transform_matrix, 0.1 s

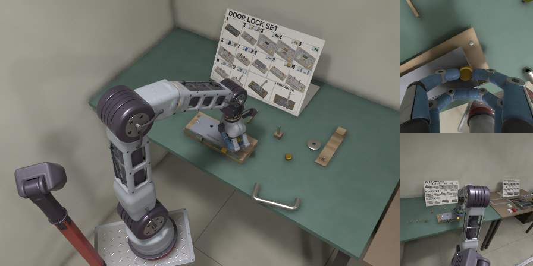R 520 -342 59, 1 -1 -100, -95 -32 0, 18, tips 19 -18 131, 18 17 131, -18 6 127, -18 -5 127. Base. Camera -295 -185 1143, 64 -3 -77, -17 -98 -10
matrix: 0.320 -0.947 0.007 0.520 -0.947 -0.320 -0.006 -0.342 0.008 -0.004 -1.000 0.059; gripper: 0.018; thumb: 0.019 -0.018 0.131; index: 0.018 0.017 0.131; middle: -0.018 0.006 0.127; ring: -0.018 -0.005 0.127
base: 0.000 0.000 0.000

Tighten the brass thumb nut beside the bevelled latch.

matrix: -0.222 -0.975 0.012 0.531 -0.975 0.222 0.000 -0.342 -0.003 -0.011 -1.000 0.059; gripper: 0.003; thumb: 0.018 -0.007 0.125; index: 0.017 0.000 0.122; middle: -0.018 0.000 0.123; ring: -0.018 0.000 0.124
